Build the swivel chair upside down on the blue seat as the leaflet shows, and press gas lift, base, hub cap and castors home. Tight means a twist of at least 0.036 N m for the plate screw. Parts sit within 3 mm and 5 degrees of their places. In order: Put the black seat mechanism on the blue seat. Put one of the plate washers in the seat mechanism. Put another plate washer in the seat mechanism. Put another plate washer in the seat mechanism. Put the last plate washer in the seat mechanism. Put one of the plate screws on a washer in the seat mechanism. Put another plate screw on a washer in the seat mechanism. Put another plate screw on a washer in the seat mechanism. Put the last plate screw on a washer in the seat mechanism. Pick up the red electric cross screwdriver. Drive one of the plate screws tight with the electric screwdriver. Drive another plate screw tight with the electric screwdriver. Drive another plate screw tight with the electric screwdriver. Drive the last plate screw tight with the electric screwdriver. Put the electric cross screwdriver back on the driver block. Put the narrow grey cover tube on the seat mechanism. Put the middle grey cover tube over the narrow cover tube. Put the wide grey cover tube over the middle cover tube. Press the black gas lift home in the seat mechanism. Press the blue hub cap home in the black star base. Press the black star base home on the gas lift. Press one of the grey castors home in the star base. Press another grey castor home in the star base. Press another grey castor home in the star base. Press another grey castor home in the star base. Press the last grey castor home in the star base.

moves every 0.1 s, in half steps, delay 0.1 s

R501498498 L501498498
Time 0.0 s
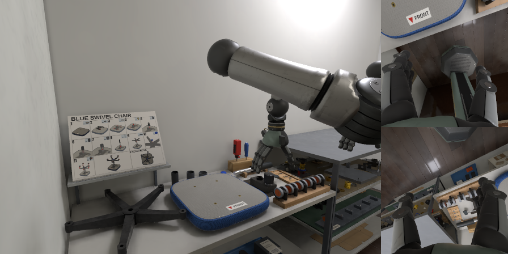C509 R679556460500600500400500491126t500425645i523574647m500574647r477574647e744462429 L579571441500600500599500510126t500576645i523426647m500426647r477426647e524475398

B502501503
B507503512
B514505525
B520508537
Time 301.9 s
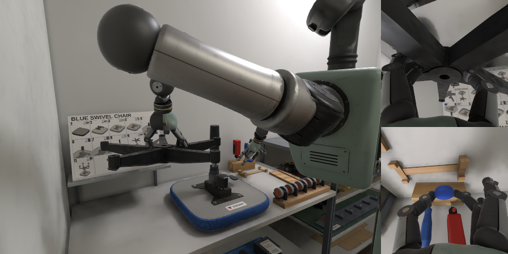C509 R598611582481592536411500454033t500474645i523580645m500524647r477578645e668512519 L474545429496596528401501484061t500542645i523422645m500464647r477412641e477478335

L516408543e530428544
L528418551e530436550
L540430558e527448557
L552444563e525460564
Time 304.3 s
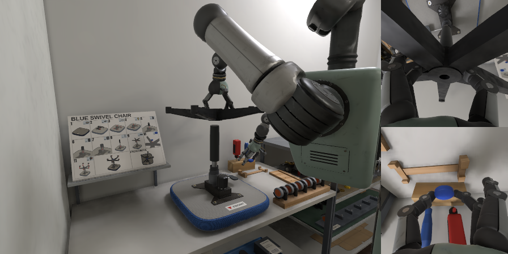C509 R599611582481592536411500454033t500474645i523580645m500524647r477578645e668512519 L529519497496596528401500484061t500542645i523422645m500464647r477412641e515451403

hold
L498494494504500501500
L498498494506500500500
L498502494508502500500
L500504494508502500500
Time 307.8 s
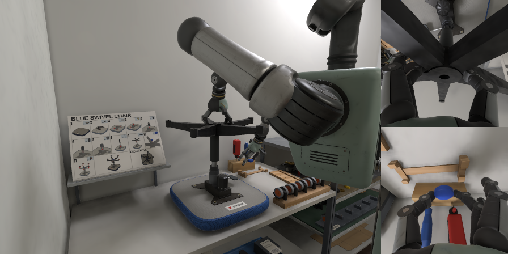C509 R599611583481592536411500454033t500473645i523578645m500524647r477577645e668512519 L528538497496593536401502485061t500542645i523422645m500464647r477413641e503460402

L502518493e498512509
L500520494e498512509
L500520494t500469493e498510509
Le500510508
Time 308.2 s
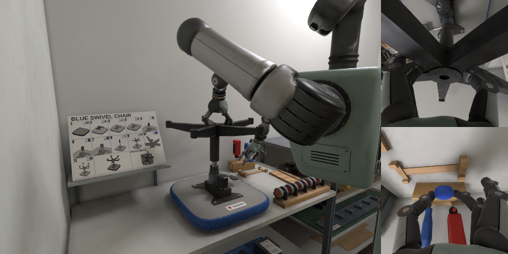C509 R599611582481591536411500454033t500473645i523578645m500524647r477577645e668512519 L528539497496593537401502485061t500541644i523422645m500463647r477412641e503460402

hold
hold
hold
L500522494
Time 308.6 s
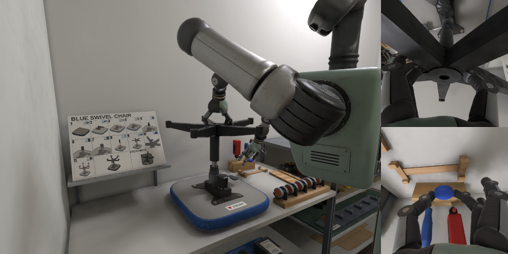C509 R599611582481592536411500454033t500473645i523578645m500524647r477577645e668512519 L528539497496593537401502485061t500541644i523422645m500463647r477412641e503460402

hold
hold
L502524493
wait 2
L500518494
L500512494
L500504494
L502494493
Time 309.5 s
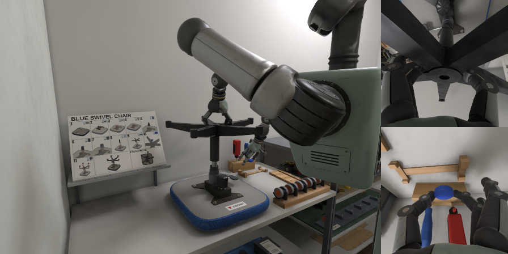C509 R599611582481592536411500454033t500473645i523578645m500524647r477577645e668512519 L528539497496593537401502485061t500541644i523422645m500463647r477412641e503460402

L502490493
L500486494
hold
L502486493
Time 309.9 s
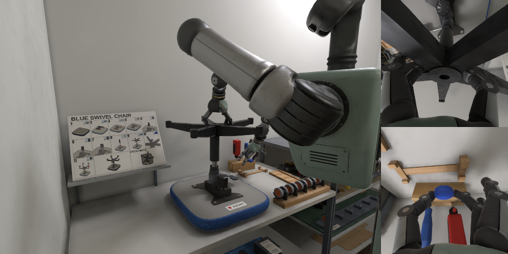C509 R599612583481592535411500454033t500473645i523578645m500524647r477577645e668512519 L528538497496593536401502485060t500542644i523422645m500464647r477413641e503460402

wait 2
L500492494t500484498m500526494r500499500
Lt500499500m500501500
Lt500501500m500499500
Lr500502501
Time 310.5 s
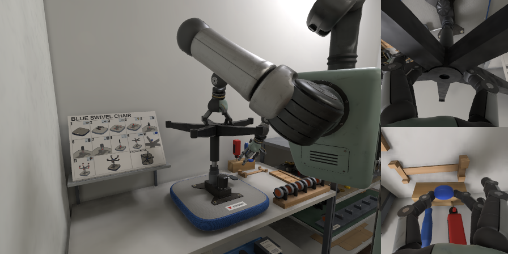C509 R599611582481592536411500454033t500473645i523578645m500524647r477577645e669512519 L528538497496593536401502485063t500543645i523422645m500462648r477412641e503460402

Lt500501500
Li500498499m500500499r500499499
Lt500504500i500497499m500496500r500497498
Lt500508500i500487493m500490499r500491494
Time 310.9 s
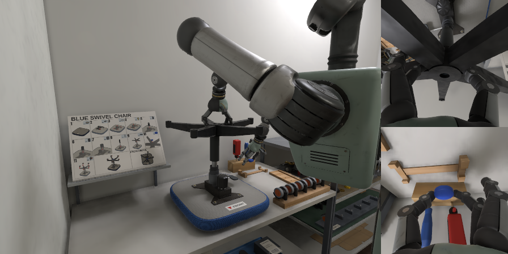C509 R599611582481592536411500454033t500473645i523578645m500524647r477577645e668512519 L528538497496593537401502485067t500545645i523421645m500460647r477413641e503460402

Lt500512500i500486492m500486499r500489492
Lt500508500i500487492m500492500r500490492
Lt500503500i500489492m500497500r500493494
Lt500498500i500492493r500495495
